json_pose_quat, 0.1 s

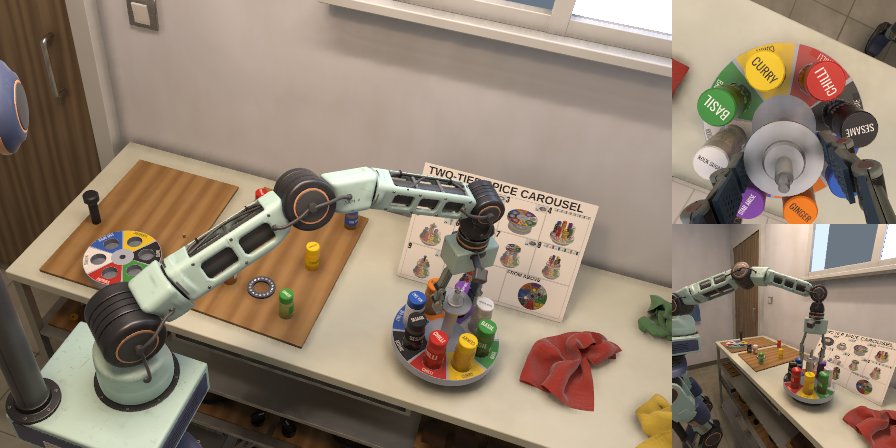R 470 -503 183, 0 0 -100, -62 78 0, 70. Base. Camera -556 -506 1302, 70 19 -68, 32 -94 6
{"arm": {"position": [0.470, -0.503, 0.183], "rotation": [0.000, 0.331, -0.944, -0.001], "gripper": 0.070}, "base": [0.000, 0.000, 0.000]}

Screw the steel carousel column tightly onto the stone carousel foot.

{"arm": {"position": [0.471, -0.503, 0.183], "rotation": [0.005, 0.080, -0.997, 0.002], "gripper": 0.066}}
